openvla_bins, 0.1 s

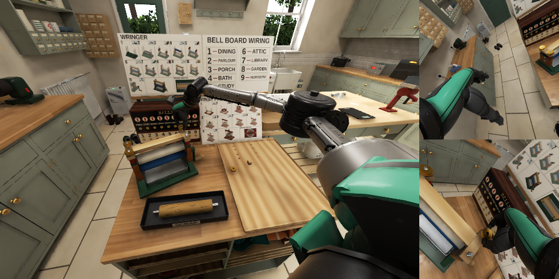R -131 -63 647, -2 80 60, -73 -42 54, 12, tips 15 28 124, 15 65 125, 6 45 62, -10 43 56, -22 42 50. L -495 -9 119, -1 81 59, 49 52 -70, 96, tips 15 12 123, 21 -106 124, 4 -106 125, -13 -107 122, -28 -104 102. Base. Head -29 35. Camera 575, 1 -81 -59

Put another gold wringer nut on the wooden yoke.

128 130 129 128 128 128 0 128 128 128 128 128 128 128 128 128 128 128 128 128 128 128 128 128 128 128 128 128 255 128 128 128 128 128 128 128 128 128 128 128 128 128 128 128 128 128 128 128 128
